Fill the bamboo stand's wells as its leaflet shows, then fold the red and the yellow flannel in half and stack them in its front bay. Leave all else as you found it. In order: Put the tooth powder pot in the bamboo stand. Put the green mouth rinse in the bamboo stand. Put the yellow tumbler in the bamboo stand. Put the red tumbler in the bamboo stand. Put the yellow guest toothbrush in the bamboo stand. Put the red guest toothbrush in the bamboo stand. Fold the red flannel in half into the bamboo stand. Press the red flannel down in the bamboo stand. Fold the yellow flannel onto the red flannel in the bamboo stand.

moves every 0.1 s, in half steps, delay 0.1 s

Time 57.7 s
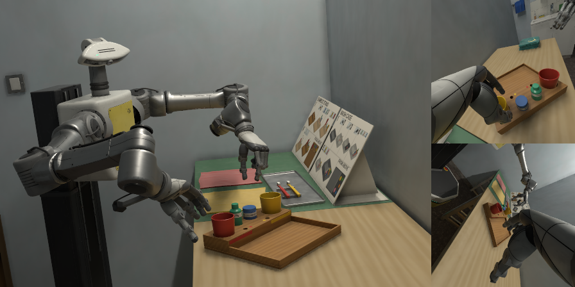C511 R478610569548587507513485598104t509490633i525612635m506613635r489613631e384573591 L519615689484595475435509575026t514480634i517422636m506453580r489457571e514568811

L553492601489466511500t500501500i500504499e477508593
L553496603489466511500t500497499i501509498m500500499r500500499
L551498601489468513500t500499500i500501500m500500501r500500501
L551502599489468513500t501496500m500500501
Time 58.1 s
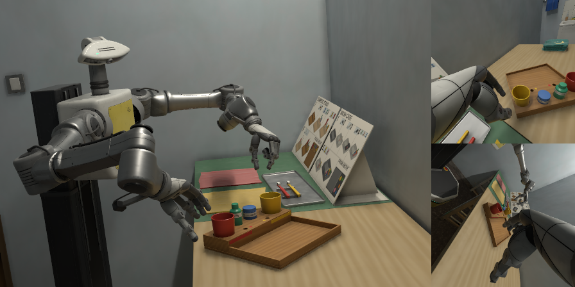C511 R478610569548587507513485598104t509490633i525612635m506613635r489613631e384572591 L531613709483591463417507556019t514476634i517429635m506453580r489457571e509570832

L553504599489466511500t500497501m500500501r500500501
L551510599489466511500t500497500i500503500r500500499e463510568
L551518597489466513500t500492498i501509498m500500497r500500497e463508562
L549526595489466513500t500498500i500501500m500500499r500500499e463514554
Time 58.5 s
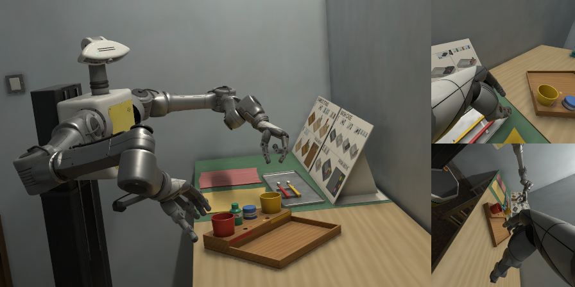C511 R478610569548587507513485598104t509490633i525612635m506613635r489613631e384573591 L543614729485586452406503533015t515472634i516429635m507453580r489457572e501573849

L548534590489466511500i499497500m500500501r500500501e464522548
L542548586489466511500t499503501i499494501m500500502e466532538
L538564578491468512500e468544530
L531576564492472510500e475552517
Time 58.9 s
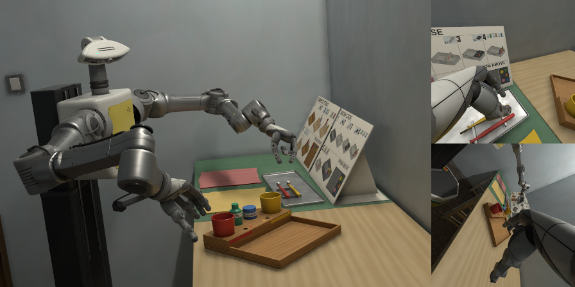C511 R477610569548587507513485598104t509490633i525612635m506613635r489613631e384573591 L553622748490581442401495509012t515470634i516430635m507453580r489457571e493577860

L524586547492476508500e478560509
L513576529494482506500e486556497
L503558512498490502500e492544494
L498530504500494500500
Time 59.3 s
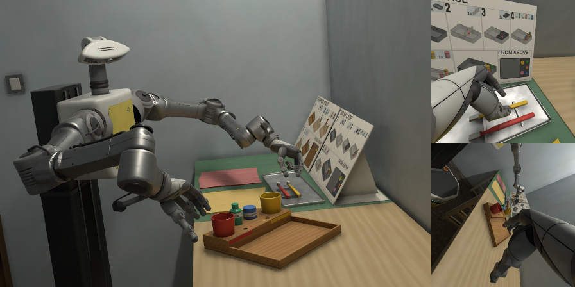C511 R478610569548587507513485598104t509490633i525612635m506613635r489613631e384573591 L559638758496577437401488493014t515470634i516429635m507453581r489457571e488588863

L498510502
hold
hold
hold
